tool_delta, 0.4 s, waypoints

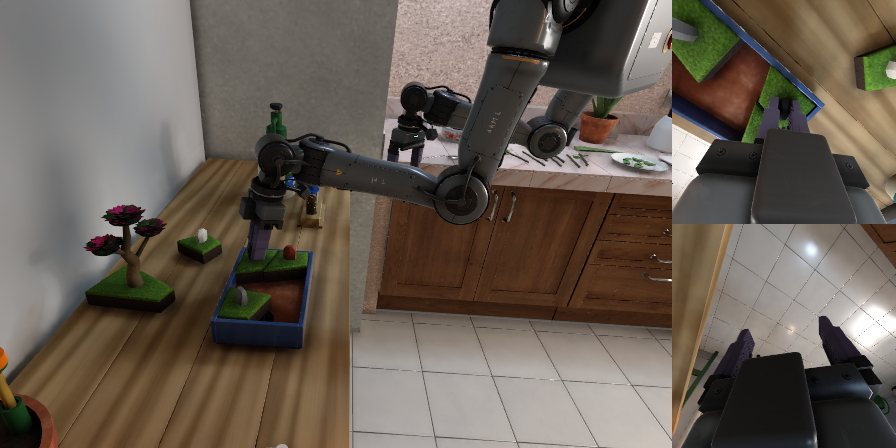R 220 431 1122, 0 100 0, 74 0 67, 94. L -138 474 726, -18 98 -10, -47 0 88, 17. Base. Camera 1397, 3 48 88, 100 -6 0

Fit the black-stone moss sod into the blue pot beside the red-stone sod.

R500500500 L500500501500500500514 B500500500
